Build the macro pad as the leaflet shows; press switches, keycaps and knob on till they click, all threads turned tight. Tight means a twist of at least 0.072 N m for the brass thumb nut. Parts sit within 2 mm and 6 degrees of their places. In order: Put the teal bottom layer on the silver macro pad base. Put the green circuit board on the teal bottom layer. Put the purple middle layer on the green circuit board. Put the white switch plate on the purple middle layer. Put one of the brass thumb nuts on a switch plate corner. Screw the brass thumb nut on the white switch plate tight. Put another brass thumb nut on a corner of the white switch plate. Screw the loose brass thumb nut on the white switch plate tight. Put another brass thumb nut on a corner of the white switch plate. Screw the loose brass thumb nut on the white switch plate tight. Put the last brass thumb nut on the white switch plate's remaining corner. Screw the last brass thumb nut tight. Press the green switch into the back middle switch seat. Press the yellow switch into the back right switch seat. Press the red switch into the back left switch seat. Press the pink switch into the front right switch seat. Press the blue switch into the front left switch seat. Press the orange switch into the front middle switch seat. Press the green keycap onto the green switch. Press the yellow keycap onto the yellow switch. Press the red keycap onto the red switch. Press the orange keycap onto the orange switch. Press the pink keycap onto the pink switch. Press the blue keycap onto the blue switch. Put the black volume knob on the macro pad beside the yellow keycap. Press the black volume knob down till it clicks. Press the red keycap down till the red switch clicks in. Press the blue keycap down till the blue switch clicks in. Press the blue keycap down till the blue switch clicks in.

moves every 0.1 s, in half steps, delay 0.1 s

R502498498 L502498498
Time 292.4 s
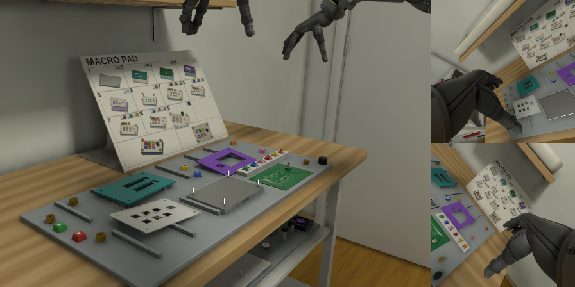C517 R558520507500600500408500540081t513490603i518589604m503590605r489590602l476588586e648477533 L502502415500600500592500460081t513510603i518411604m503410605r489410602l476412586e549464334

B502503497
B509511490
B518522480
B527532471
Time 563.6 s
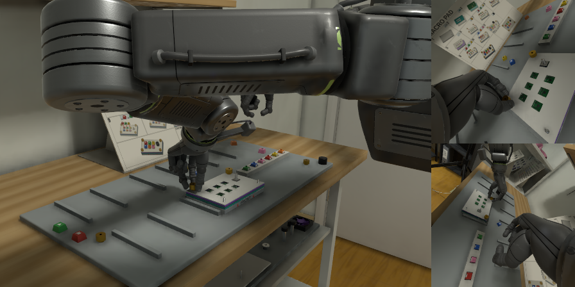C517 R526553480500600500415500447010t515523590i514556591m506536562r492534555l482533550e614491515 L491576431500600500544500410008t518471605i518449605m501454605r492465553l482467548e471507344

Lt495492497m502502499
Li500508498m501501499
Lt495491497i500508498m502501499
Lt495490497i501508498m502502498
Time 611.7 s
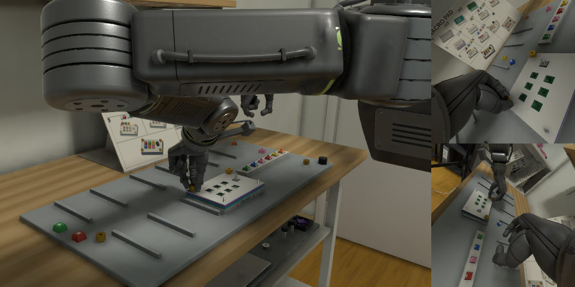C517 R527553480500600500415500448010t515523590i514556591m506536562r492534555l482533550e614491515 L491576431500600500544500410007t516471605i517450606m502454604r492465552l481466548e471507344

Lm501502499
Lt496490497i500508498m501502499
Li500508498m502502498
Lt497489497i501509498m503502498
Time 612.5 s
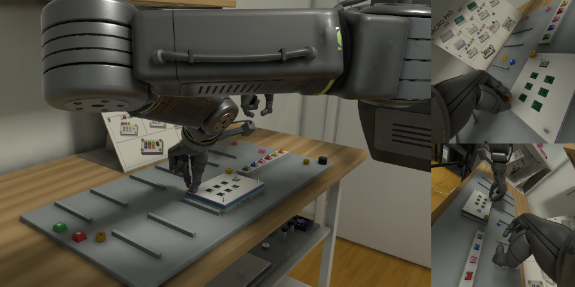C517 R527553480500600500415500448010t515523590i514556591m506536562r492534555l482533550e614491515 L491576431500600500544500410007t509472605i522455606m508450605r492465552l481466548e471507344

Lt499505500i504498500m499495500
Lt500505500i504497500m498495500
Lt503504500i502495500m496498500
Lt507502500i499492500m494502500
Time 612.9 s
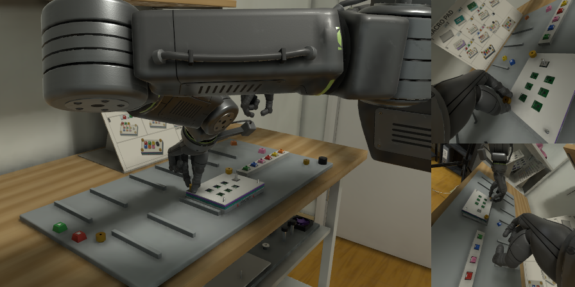C517 R526553480500600500415500447010t515523590i514556591m506536562r492534555l482533550e614491515 L491576431500600500544500410012t508475605i524456606m507445605r492465552l481466548e471507344

Lt509500500i496490500m493505500
Lt507498500i495493500m496505500
Lt503494499i496499499m499506499
Lt499490498i497506499m502507498
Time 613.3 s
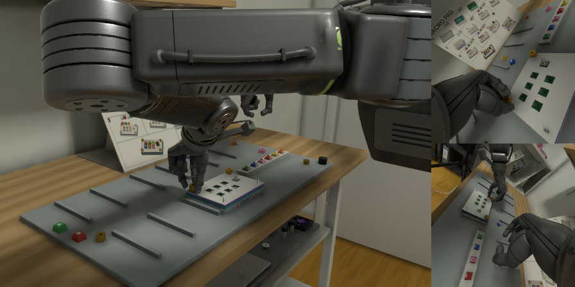C517 R526553480500600500415500447010t515523590i514556591m506536562r492534555l482533550e614491515 L491576431500600500544500410016t516476605i521447606m500449605r492465552l481466548e471507344

Lt498487497i497509498m503508498
Lt495491498i498509498m503504499
Li499508498
Lt496491498m502501499
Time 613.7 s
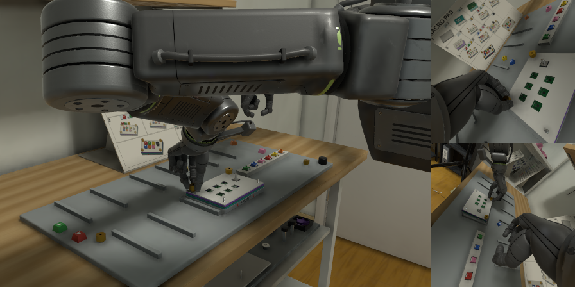C517 R527553480500600500415500448010t515523590i514556591m506536562r492534555l482533550e614491515 L491576431500600500544500410007t516471605i518450606m502454604r492465552l481466548e471507344

Lt496491498i500508498
Lt496490497i501508498m502502499
Li501509498m502502498
Lt497489497m503502498
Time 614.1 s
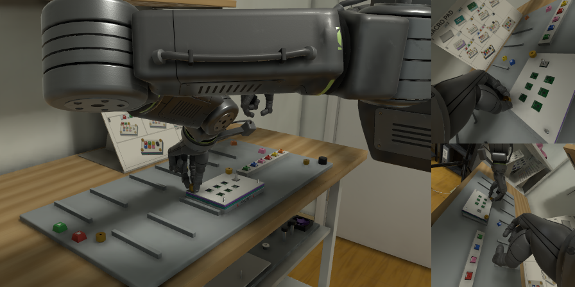C517 R527553480500600500415500448010t515523590i514556591m506536562r492534555l482533550e614491515 L491576431500600500544500410008t513472605i519452606m504452605r492465552l481466548e471507344

Li499508498
Li498508498
Lt499501500i502501500m501498500
Lt499504500i504499500m500495500
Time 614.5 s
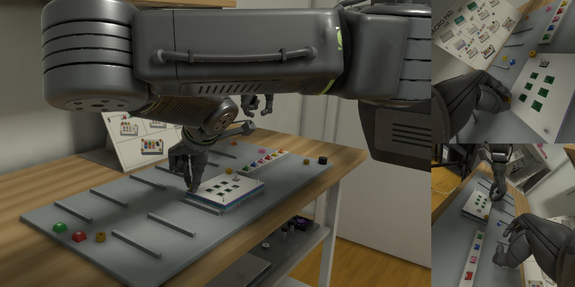C517 R527553480500600500415500448010t515523590i514556591m506536562r492534555l482533550e614491515 L491576431500600500544500410007t509472605i521455606m508450605r492465552l481466548e471507344

Lt499505500i504498500m499495500
Lt501504500i503496500m497497500
Lt505502500i500493500m494501500
Lt508500500i497491500m493504500
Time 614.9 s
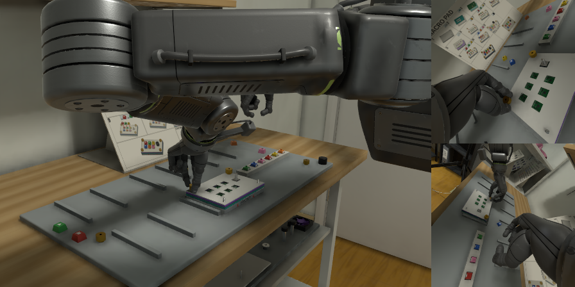C517 R526553480500600500415500447010t515523590i514556591m506536562r492534555l482533550e614491515 L491576431500600500544500410013t508476605i524456606m507445605r492465552l481466548e471507344

Lt509499500i495492500m495505500
Lt505496500i496497500m498505500
Lt501492499i496504499m501506499
Lt498488497i497509498m503507498
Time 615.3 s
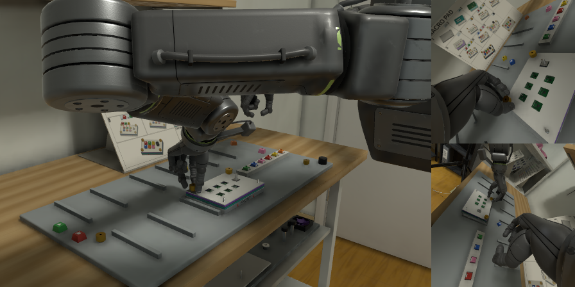C517 R526553480500600500415500447010t515523590i514556591m506536562r492534555l482533550e614491515 L491576431500600500544500410015t517476605i520447607m500450605r492465552l481466548e471507344

Lt495490498i498510498m503505499
hold
Lm502502499
Lt496491497i500508498m502502499
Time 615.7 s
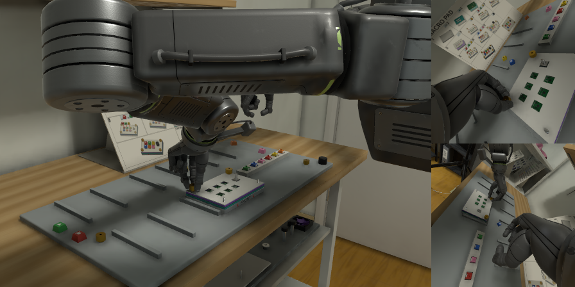C517 R527553480500600500415500448010t515523590i514556591m506536562r492534555l482533550e614491515 L491576431500600500544500410007t515472605i518451606m503454605r492465552l481466548e471507344

Lt496490497
Li501508498m502502498
Lt497489497i500509498m502502498
Li500509498m503503498
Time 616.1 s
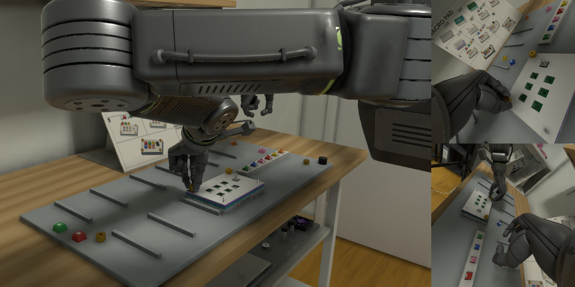C517 R527553480500600500415500448010t515523590i514556591m506536562r492534555l482533550e614491515 L491576431500600500544500410008t512472605i519452607m505452605r492465552l481466548e471507344

hold
Lt499500500i501501500m502499500
Lt499502500i503499500m500497500
Lt499504500i504498500m498494500
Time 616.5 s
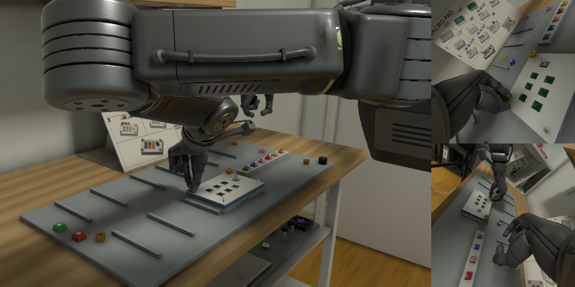C517 R527553481500600500415500448010t515523590i514556591m506536562r492534555l482533550e614491515 L491576431500600500544500410007t509472605i522455606m508450605r492465552l481466548e471507344

Lt500504500i504498500m497496500
Lt503503500i501495500m495499500
Lt507501500i498492500m494503500
Lt509500500i496490500m494505500
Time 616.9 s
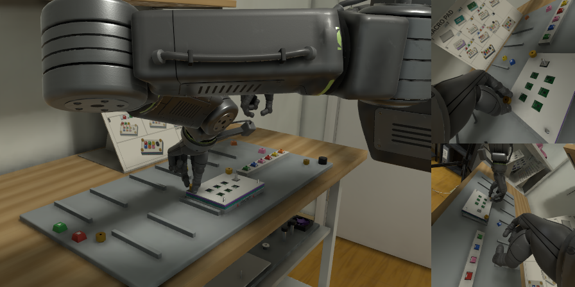C517 R526553480500600500415500447010t515523590i514556591m506536562r492534555l482533550e614491515 L491576431500600500544500410014t509476605i524455606m505445605r492465552l481466548e471507344

Lt507498500i496494500m497505500
Lt502494499i496500499m500506499
Lt499489498i497507499m503507498
Lt497487497i497509498m503507498
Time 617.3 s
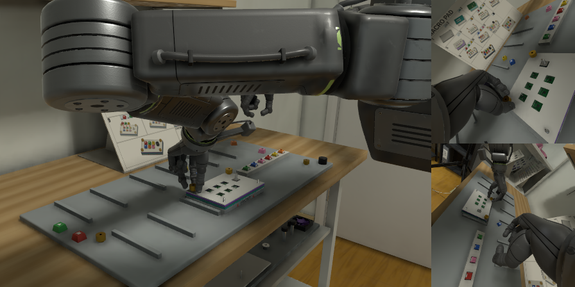C517 R526553480500600500415500447010t515523590i514556591m506536562r492534555l482533550e614491515 L491576431500600500544500410013t517475605i520447607m500451605r492465552l481466548e471507344

Lt495491498i498509498m503504499
Li499508498m502502500
Lt495491498i500508498m502502499
Lt496490497i501508498m502502499
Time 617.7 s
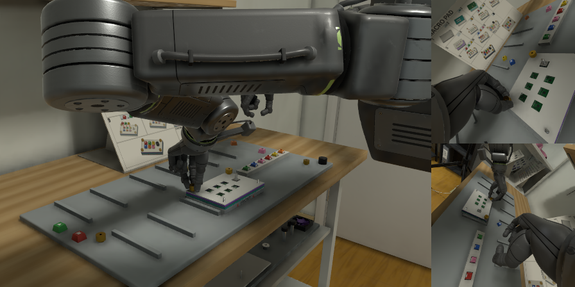C517 R526553480500600500415500448010t515523590i514556591m506536562r492534555l482533550e614491515 L491576431500600500544500410008t515472605i517451606m503453605r492465552l481466548e471507344

Li501508498m502502498
Lt497489497i501509498m502502498
Lm502503498
Lt498489497i499508498
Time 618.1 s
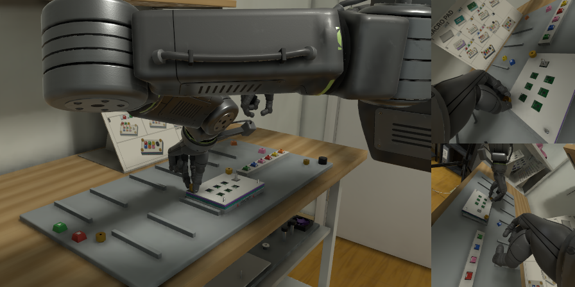C517 R527553480500600500415500448010t515523590i514556591m506536562r492534555l482533550e614491515 L491576431500600500544500410008t511472605i520453607m506451605r492465552l481466548e471507344

Li498508498m501504498
Lt499501500i502500500m500498500
Lt499504500i504499500m499495500
Lt500505500i504497500m498495500
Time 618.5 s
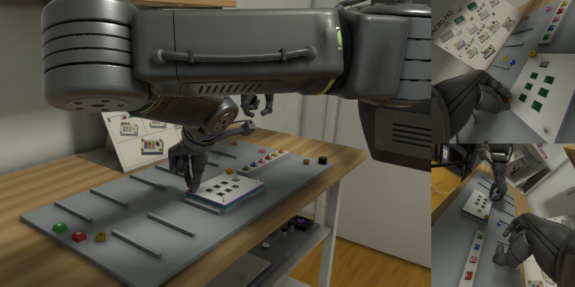C517 R527553481500600500415500448010t515523590i514556591m506536562r492534555l482533550e614491515 L491576431500600500544500410007t508472605i522456606m508449605r492465552l481466548e471507344

Lt502504500i503495500m497497500
Lt506502500i499493500m494501500
Lt509500500i497491500m493504500
Lt508499500i496492500m495505500
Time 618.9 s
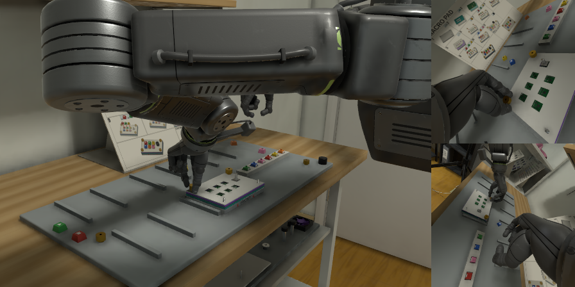C517 R526553480500600500415500447010t515523590i514556591m506536562r492534555l482533550e614491515 L491576431500600500544500410015t510477605i524453607m504445605r492465552l481466548e471507344

Lt504496499i496498499m498506499
Lt500491498i496505499m502507498
Lt497487498i496509499m504508498
Lt495490498i498509498m504505499
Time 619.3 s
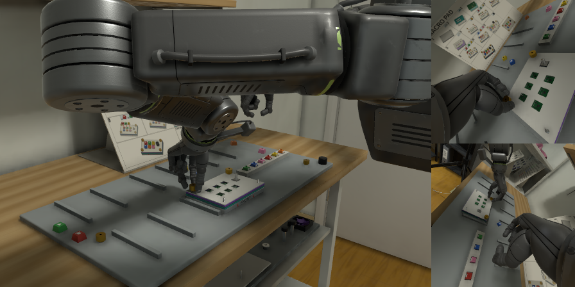C517 R526553480500600500415500447010t515523590i514556591m506536562r492534555l482533550e614491515 L491576431500600500544500410011t517473605i519449606m500452605r492465552l481466548e471507344

Li499508498
Lt496491498m501502499
Li500508498m501502499
Lt496490497i501508498m502501498
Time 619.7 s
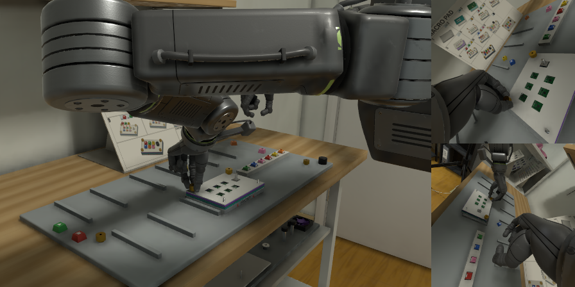C517 R526553480500600500415500448010t515523590i514556591m506536562r492534555l482533550e614491515 L491576431500600500544500410008t515472605i518451606m503453605r492465552l481466548e471507344

Li501509498
Lt496489497m503502498
Li499509498
hold
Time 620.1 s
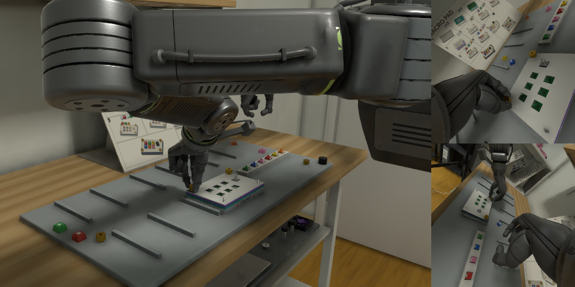C517 R527553480500600500415500448010t515523590i514556591m506536562r492534555l482533550e614491515 L491576431500600500544500410008t511472605i521453607m506451605r492465552l481466548e471507344

Lt499500500i501502500m501499500
Lt499503500i504500500m500496500
Lt499505500i505498500m499495500
Lt500504500i504497500m497496500
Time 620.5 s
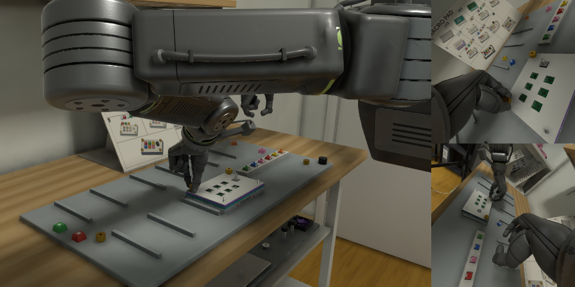C517 R527553481500600500415500448010t515523590i514556591m506536562r492534555l482533550e614491515 L491576431500600500544500410009t509473606i523455606m508448605r492465552l481466548e471507344

Lt504503500i500495500m495500500
Lt508501500i497492500m493503500
Lt509499500i496491500m495505500
Lt506497499i496495499m497505500
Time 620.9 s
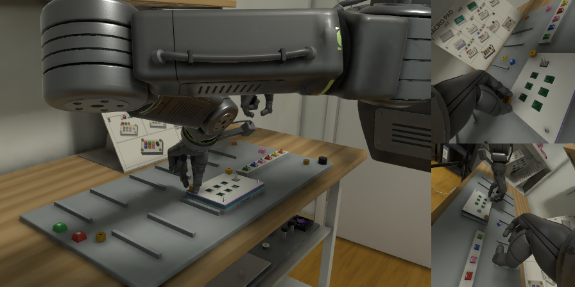C517 R526553480500600500415500447010t515523590i514556591m506536562r492534555l482533550e614491515 L491576431500600500544500410015t512477606i524452607m502446605r492465552l481466548e471507344

Lt501492499i496501499m501506499
Lt498488498i497507499m503507498
Lt497487498i497509499m504507498
Lt495491498i499508498m502503499
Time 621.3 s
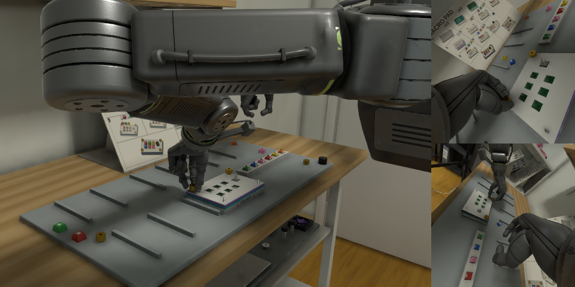C517 R526553480500600500415500447010t515523590i514556591m506536562r492534555l482533550e614491515 L491576431500600500544500410008t517472605i519449606m501453604r492465552l481466548e471507344

Lm502502499
Lt495491497i500508498
Li500508498m502502499
Lt496490497i500509498
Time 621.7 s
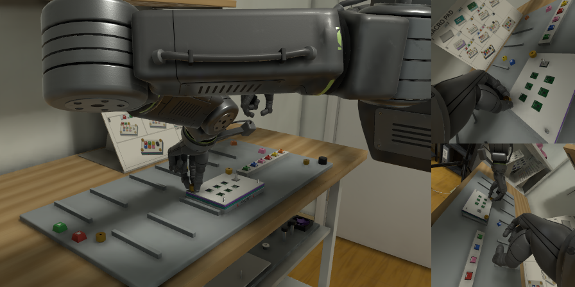C517 R527553480500600500415500448010t515523590i514556591m506536562r492534555l482533550e614491515 L491576431500600500544500410008t514472606i518451606m504453605r492465552l481466548e471507344

Lt496489497i500509498m502502498
Li500509498m502503498
Lm502503498
Li499508497m502504498
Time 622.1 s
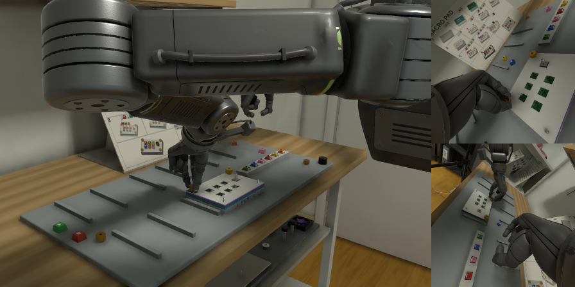C517 R527553480500600500415500448010t515523590i514556591m506536562r492534555l482533550e614491515 L491576431500600500544500410008t511472606i521453607m506450605r492465552l481466548e471507344

Lt498502500i503500500m501497500
Lt498504500i505499500m499494500
Lt499504500i504498500m498495500
Lt502503500i501497500m496498500
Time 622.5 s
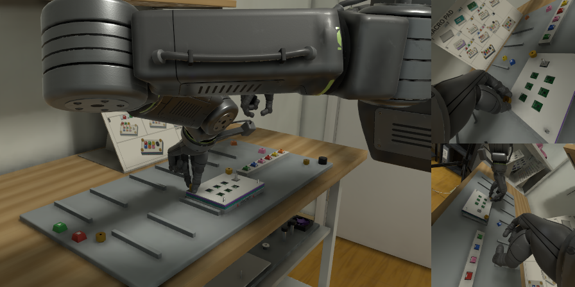C517 R526553480500600500415500447010t515523590i514556591m506536562r492534555l482533550e614491515 L491576431500600500544500410011t509474606i524454607m508448605r492465552l481466548e471507344

Lt506502500i498493500m494502500
Lt509500500i496491500m493504500
Lt507498499i495493499m496505500
Lt503495499i496499499m499506499
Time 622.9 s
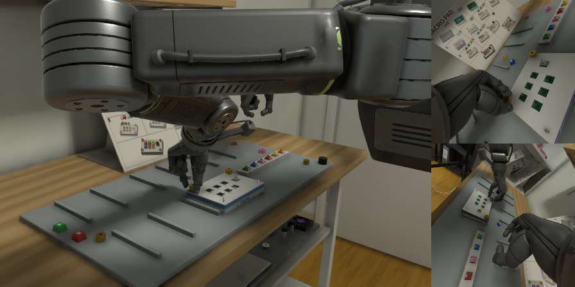C517 R526553480500600500415500447010t515523590i514556591m506536562r492534555l482533550e614491515 L491576431500600500544500410016t514477606i523450607m501447605r492465552l481466548e471507344

Lt499490498i497505499m502507498
Lt497488498i497509499m504508498
Lt495490498i498509498m503504499
hold
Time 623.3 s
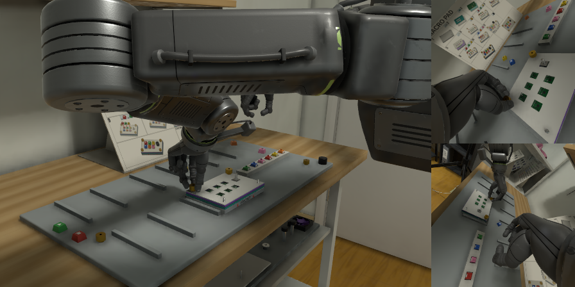C517 R526553480500600500415500448010t515523590i514556591m506536562r492534555l482533550e614491515 L491576431500600500544500410008t517472605i518449606m502454604r492465552l481466548e471507344

Lm501502499
Lt495490497i501508498m502502499
Li501509498
Lt495489497m503502498
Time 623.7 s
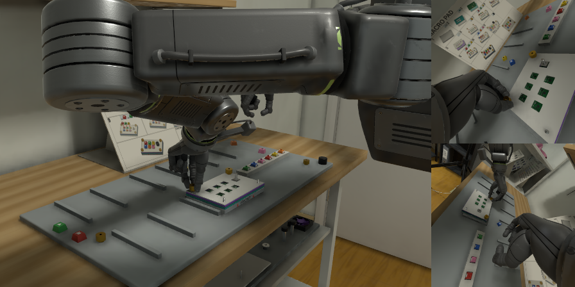C517 R527553480500600500415500448010t515523590i514556591m506536562r492534555l482533550e614491515 L491576431500600500544500410008t515472605i519451606m504452605r492465552l481466548e471507344

Lt495489497i500510498
Lm502503498
Lt495488497
Lt495500499i501502499m501498500
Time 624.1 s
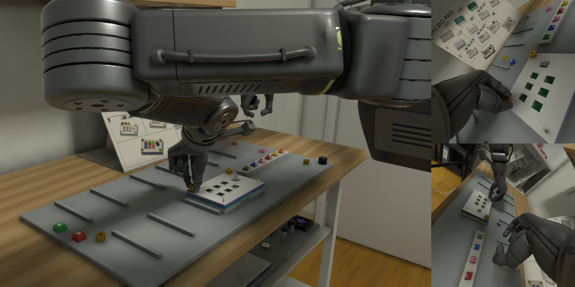C517 R527553480500600500415500447010t515523590i514556591m506536562r492534555l482533550e614491515 L491576431500600500544500410008t513472606i522453607m507450605r492465552l481466548e471507344

Lt495503499i504500499m500495500
Lt495504499i504499500m499494500
Lt499503500i503497500m497497500
Lt504502500i499495500m495500500
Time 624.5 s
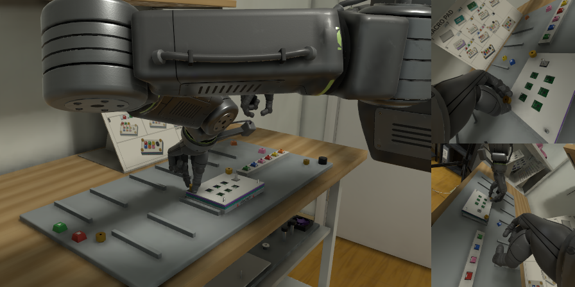C517 R526553480500600500415500447010t515523590i514556591m506536562r492534555l482533550e614491515 L491576431500600500544500410014t508475605i525453606m507445605r492465552l481466548e471507344

Lt508500500i496494500m493504500
Lt509499500i495494500m495505500
Lt505497500i496498500m497505500
Lt501492499i496504499m501506499
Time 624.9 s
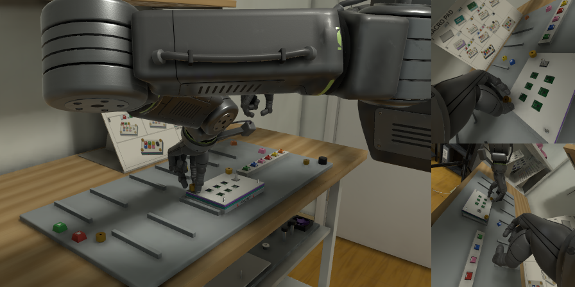C517 R526553480500600500415500447010t515523590i514556591m506536562r492534555l482533550e614491515 L491576431500600500544500410016t517476605i521447606m500449605r492465552l481466548e471507344

Lt498488498i496509499m503508498
Lt495489498i497510498m504506499
Lm503503499
Li500508498m502502499
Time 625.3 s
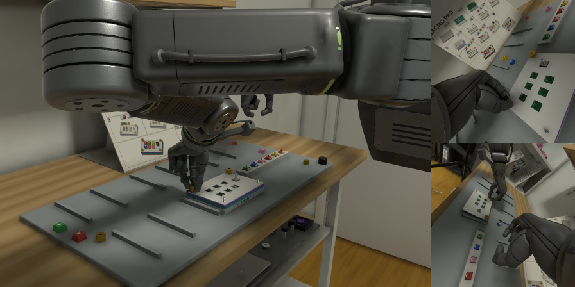C517 R527553480500600500415500448010t515523590i514556591m506536562r492534555l482533550e614491515 L491576431500600500544500410007t516471605i517450607m503454605r492465552l481466548e471507344

Lt496491497m501501499
Lt495490497i501509498m502501499
hold
Li500510498m503502498
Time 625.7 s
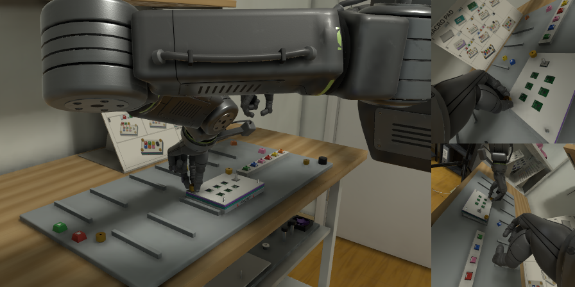C517 R526553480500600500415500447010t515523590i514556591m506536562r492534555l482533550e614491515 L491576431500600500544500410008t515472605i519451607m504453605r492465552l481466548e471507344

Lt495489497i500510498
Lm502502498
Lt498489497i499507498m501504498
Lt497493498i500505499m500501499
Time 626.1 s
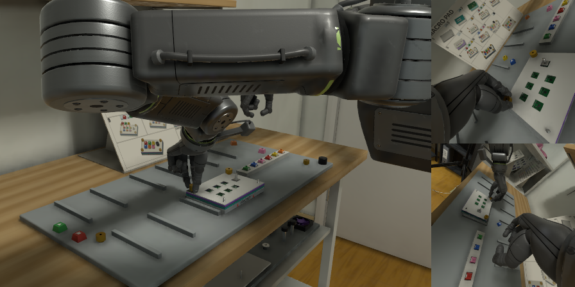C517 R526553480500600500415500447010t515523590i514556591m506536562r492534555l482533550e614491515 L491576431500600500544500410008t513472606i522453607m507451605r492465552l481466548e471507344

Lt495501499i503502499m500496500
Lt494504499i504500499m499493500
Lt496504500i503498500
Lt500503500i501496500m498498500
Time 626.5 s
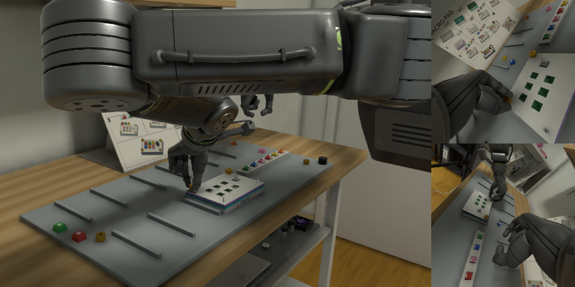C517 R527553480500600500415500448010t515523590i514556591m506536562r492534555l482533550e614491515 L491576431500600500544500410011t509474605i525456606m507446605r492465552l481466548e471507344

Lt503502500i500494500m496501500
Lt504501500i500493500m496502500
Lt499500500i500499500m501500500
Lt501501499i498494499m502498500r500500501l500500501
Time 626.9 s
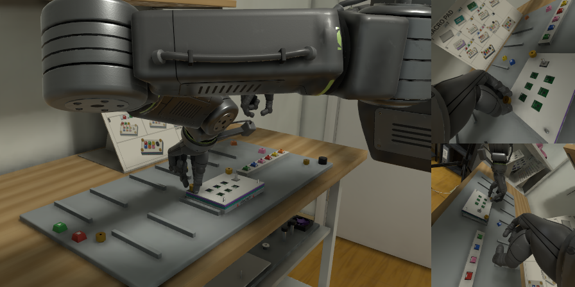C517 R526553480500600500415500448010t515523590i514556591m506536562r492534555l482533550e614491515 L491576431500600500544500410016t511477605i524452607m503446605r492465552l481466548e471507344

Lt502501499i496496498r500501503
Li496492499
Lr500501502
Lt500495500i499504500m500504500l501501502
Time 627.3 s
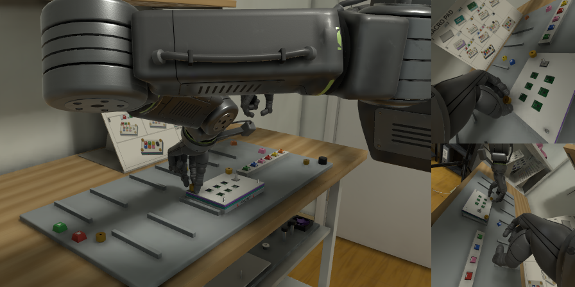C517 R526553480500600500415500447010t515523590i514556591m506536562r492534555l482533550e614491515 L491576431500600500544500410020t513478604i520446605m505444605r492466555l481466548e471507344

L500500498500504502500i500505500
L500502498500506502500t500495500i500505500m500504500
L500502500500508502500t500496500i500505500m500505500
L502500500500508500500t500501500i500501500
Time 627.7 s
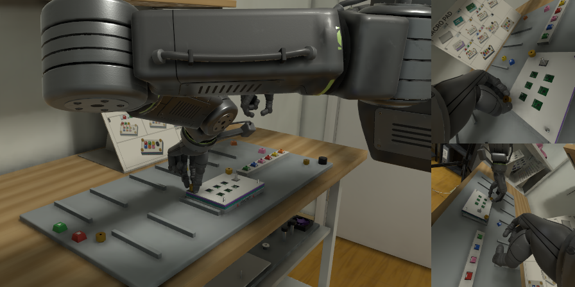C517 R526553480500600500415500447010t515523590i514556591m506536562r492534555l482533550e614491515 L491576431500600500541500409012t513473604i520450606m505448605r492466555l482467550e471507344

L502500498500510500500m500505500
L500500498500510500500t500499500i500501500m500501500
L500500498500508500500t501491498i499506499m500503499r500500499l500500499
L502500498500512500500t501486496i499508497m500504497r500500497l500500498
